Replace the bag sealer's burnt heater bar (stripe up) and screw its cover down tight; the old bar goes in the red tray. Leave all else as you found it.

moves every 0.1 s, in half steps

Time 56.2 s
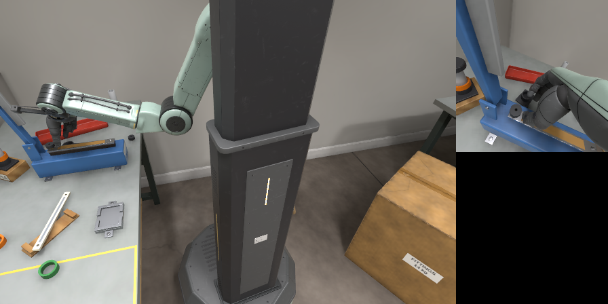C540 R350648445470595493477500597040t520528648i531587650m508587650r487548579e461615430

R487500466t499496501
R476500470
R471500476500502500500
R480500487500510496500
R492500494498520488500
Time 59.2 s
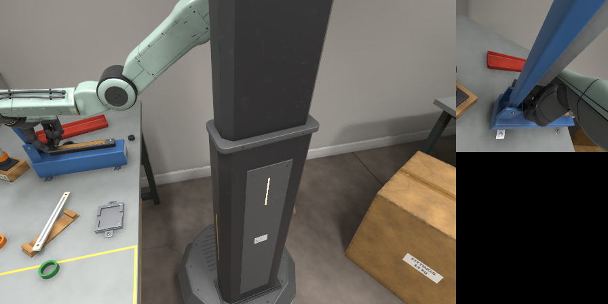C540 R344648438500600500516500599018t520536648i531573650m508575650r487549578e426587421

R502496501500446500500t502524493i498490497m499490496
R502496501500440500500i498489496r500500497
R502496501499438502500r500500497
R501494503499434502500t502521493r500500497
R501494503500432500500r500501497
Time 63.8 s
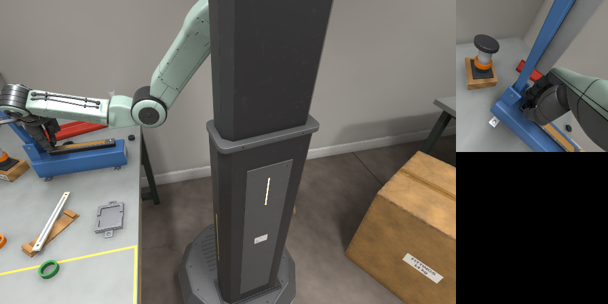C540 R344648438501600500454500589017t520538649i531573650m508574650r487550571e445605426

R500492500499476502500i498490497r500501497
hold
hold
R499492502502504501500t500515496i499493498m499492497r500501500
Rt500504499i500498499m500498499r500500501
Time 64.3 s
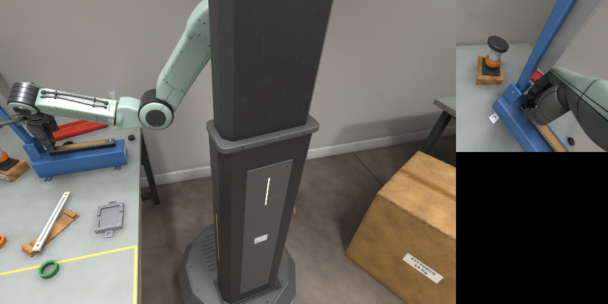C540 R344648438500600500446500584017t520537649i531574650m508574650r487551568e448607427

R500494500500504500500t501500500i500501500m500501500
R500494500499506502500t501500500
R500496500500506500500t500500499i500501500m500501500
R502498501500508500500i500501500m500501500
R502502501500528500500t500498500i500504500m500503500
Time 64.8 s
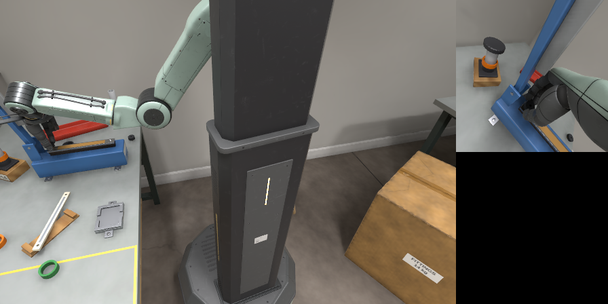C540 R344647438500600500451499587022t520534649i531575650m508576650r487551569e446606426

R500504500498550499500t500495500i500507500m500506500r500499503
R500502500499560497500t500494500r500499506
R501502498501564498500t500497500i500503500r500499507
R500502500501564498500r500499507
R500500500500554500500t500501500r500499505
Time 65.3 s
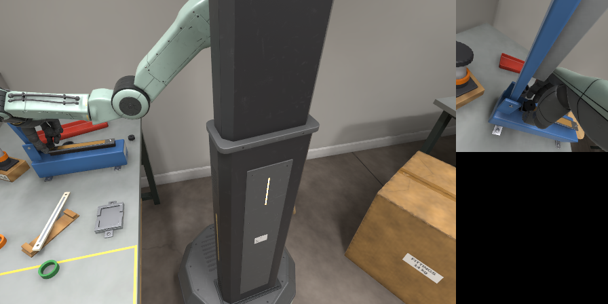C540 R344648438500600500504500600033t520529649i531582650m508582650r487549576e431593422

R502500501500546500500
R502502501500542500500r500500502
R500500500500530500500r500500501
R500498500500514500500
hold
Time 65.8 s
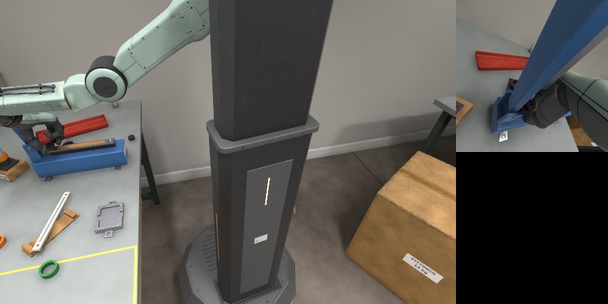C540 R344648438500600500536500593033t520530649i531582650m508582650r487549580e421580421

hold
Rt500501500i500499500m500499500
R500500500498498499500t500504500i500496500m500495500
R500500500498496499500t500506500i500495500m500494500
R500500500500494500500i500495500m500494500
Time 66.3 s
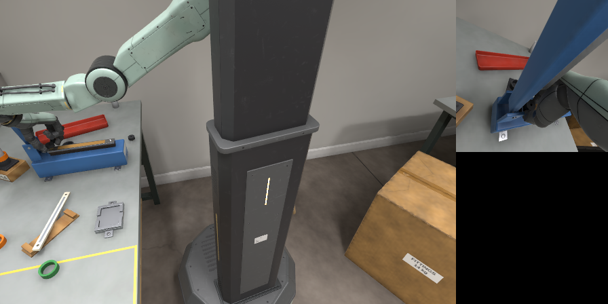C540 R344648438500600500535500594026t520533649i531578650m508578650r487549580e422580421

Rt500505500i500494500m500494500
R500500500500496500500t500499500i500494500m500494500
R500500500500494500500t500501499i499499499m500498499
R500500500500494500500t500510497i499496498m500496497r500500499
R501500498500492500500t501519495i498494497m500493496r500500496
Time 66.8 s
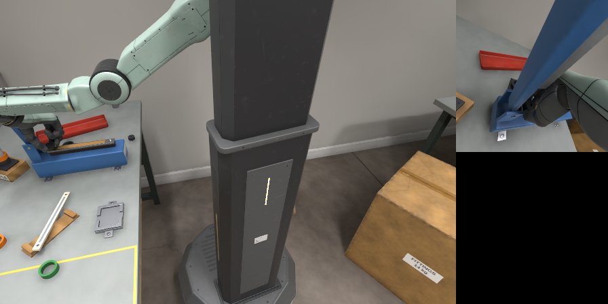C540 R344648438500600500530500595021t520534649i531575650m508573650r487549580e423583421

R500498500500478500500t502523493i498490497m499490496
R500496500500460500500t501518495i499491498m499492497r500500496
R500496500502448501500m499491496r500500497
R502496501500442500500t501520494i499490497m500490496r500500497
R501494503500438500500r500500497
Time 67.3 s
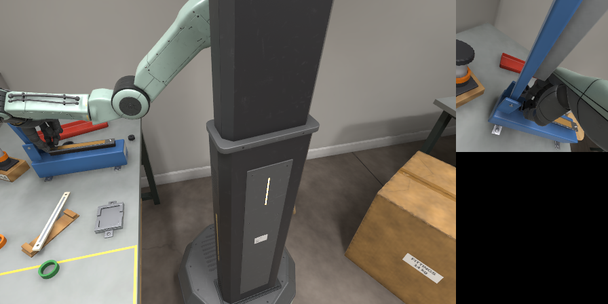C540 R344648438501600500491500600017t520537648i531574650m507573650r487549574e435596422

R499494502499434502500t501521493i498489496m500489495r500501497
R500494500499432502500r500501497
R502492501501448503500
R500492500501476503500i498490497r500501497
hold
